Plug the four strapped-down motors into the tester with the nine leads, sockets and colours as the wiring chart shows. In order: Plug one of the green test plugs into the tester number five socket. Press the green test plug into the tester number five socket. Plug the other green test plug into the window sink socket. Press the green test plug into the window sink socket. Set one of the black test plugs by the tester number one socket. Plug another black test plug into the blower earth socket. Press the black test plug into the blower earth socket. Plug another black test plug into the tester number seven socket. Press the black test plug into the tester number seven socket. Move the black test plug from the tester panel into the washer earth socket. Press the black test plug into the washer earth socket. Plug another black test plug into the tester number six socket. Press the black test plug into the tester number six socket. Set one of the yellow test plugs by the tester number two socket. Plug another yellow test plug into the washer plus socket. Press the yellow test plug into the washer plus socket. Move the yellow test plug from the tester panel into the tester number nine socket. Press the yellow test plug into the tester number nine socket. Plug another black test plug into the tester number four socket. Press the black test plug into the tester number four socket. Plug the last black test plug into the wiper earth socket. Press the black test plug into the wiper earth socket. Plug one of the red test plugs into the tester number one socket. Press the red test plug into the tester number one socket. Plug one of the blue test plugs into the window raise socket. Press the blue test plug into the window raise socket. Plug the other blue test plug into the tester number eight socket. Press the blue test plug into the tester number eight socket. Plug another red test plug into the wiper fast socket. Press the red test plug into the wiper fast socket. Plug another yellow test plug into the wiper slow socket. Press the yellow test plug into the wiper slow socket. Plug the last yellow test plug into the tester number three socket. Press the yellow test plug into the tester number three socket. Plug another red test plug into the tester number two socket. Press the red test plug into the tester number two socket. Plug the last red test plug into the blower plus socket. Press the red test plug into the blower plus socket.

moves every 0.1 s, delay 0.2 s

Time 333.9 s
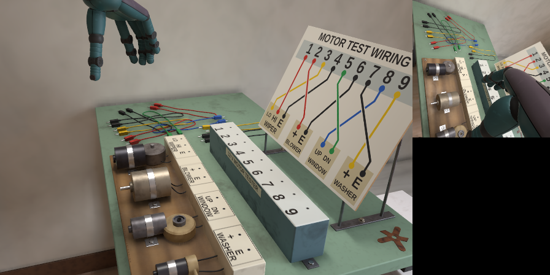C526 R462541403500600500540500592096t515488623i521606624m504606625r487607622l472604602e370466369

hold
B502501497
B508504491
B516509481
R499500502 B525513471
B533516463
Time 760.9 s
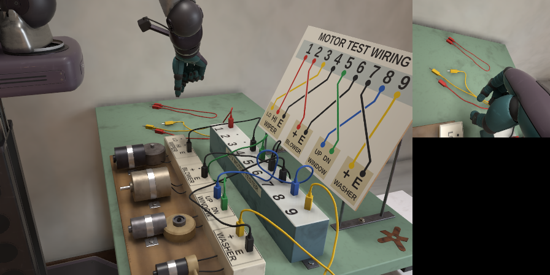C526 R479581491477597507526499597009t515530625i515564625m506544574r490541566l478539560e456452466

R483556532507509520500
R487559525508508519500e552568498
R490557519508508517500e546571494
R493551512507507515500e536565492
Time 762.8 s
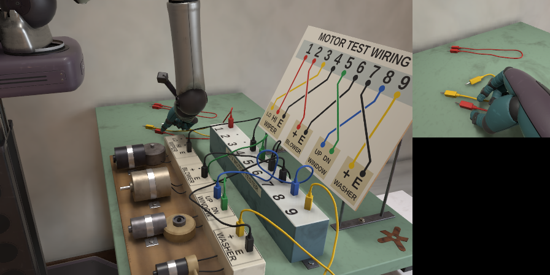C526 R469616510441576528543500590009t515530625i515564625m506544574r490541566l478539560e484492466

R484511513
R488514510
R493515505
R497512502
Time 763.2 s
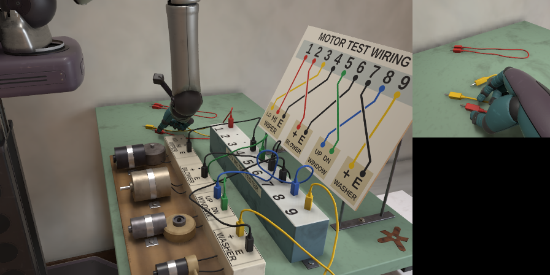C526 R465619513441575528543500590009t515530625i515564625m506544574r490541566l478539560e485495467

R498507500
R498506499t499500500
Rt498500500
Ri498501501
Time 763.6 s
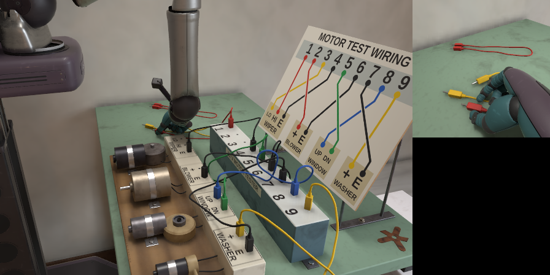C526 R465621514441575529543499590008t517530625i516562625m506544574r490541566l478539560e486497467

Rt497500500i498502501
Rt496500500
hold
Rt498506499i500496500
Rt498506500
Ri500497500
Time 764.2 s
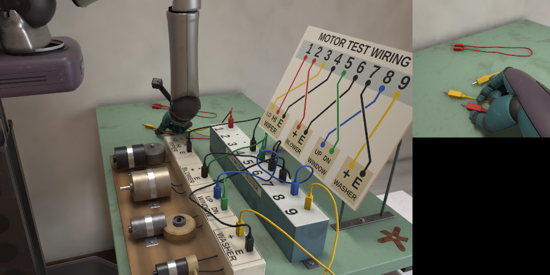C526 R465621514441575529543499590008t517530625i516562625m506544574r490541566l478539560e486498467

Rt498505500i499501500
Rt499509497i501490497m500500499
Rt501526489i504474489m500500497r500500497l500501498
Rt503538479i507460478l501500497
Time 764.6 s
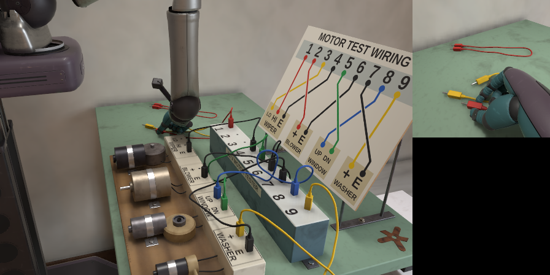C526 R465621514441575529543499590002t517535625i516561626m506544574r490541566l478539560e486498467

Rt504539476i508458473m500500497r500500497l501501497
Ri508458473m500500497r500500497l501501497
Rt504537478i508458474m500500497
Rt504535479i508458475m500500497r500500497l500500498
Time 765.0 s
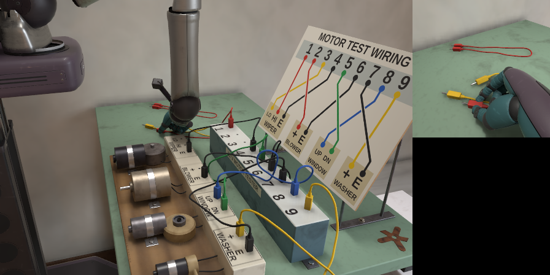C526 R465621514441575529543499590000t516540623i517560626m507544571r490541562l479540556e486498467

Rt504534480i507459476m500500497r500501497l500500498
Rt504532483i507461479m500500497l500500498
Rt504530484i507463480m500500497r500501497l500501498
Rt503529485i506464481m500500497l500501498
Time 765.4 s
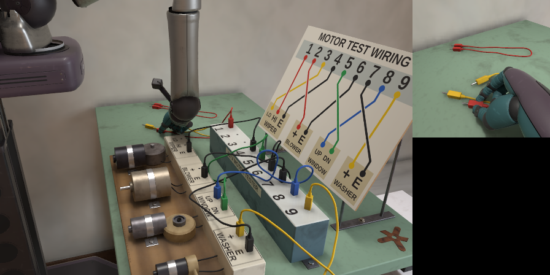C526 R465621514441575530543499590000t516540623i517560626m507544567r490541559l479540554e486498467

Rt503528486i506465482m500500497r500501498
Rt503527487i506467484m500501498l500501499
R496503497t502526488i505468485r500501499
R496491496497498498500t502525488i505469485
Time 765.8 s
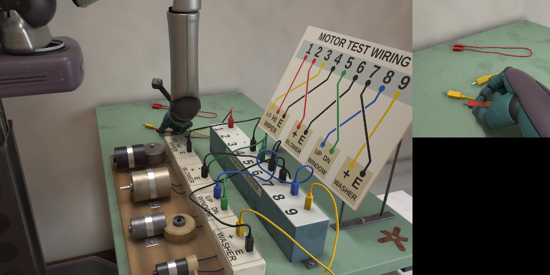C526 R465621514441575530543498590000t516539623i516560626m507544563r490542557l478541552e486498467

R497478495495497494500t502525489i505470486
R498467495494494489500t502523490i504471487
R500464495493492484500t502522491i504473489
R500465493492490481500t502521491i504475489e474447505
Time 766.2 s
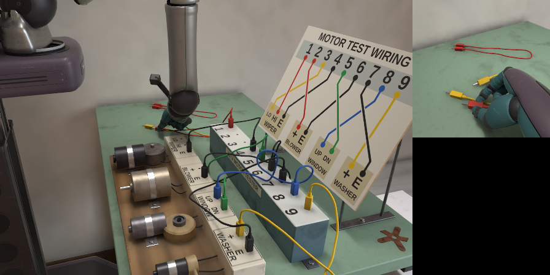C526 R465616513445580524540500591000t516538624i516559626m507545563r490543556l478542551e483489468

R501467492492490480500t502519492i503478490
R501468489493490479500t501516494i502481492
R502470487494490479500t501514495i503484494
R502472485494490479500t501517494i503482493
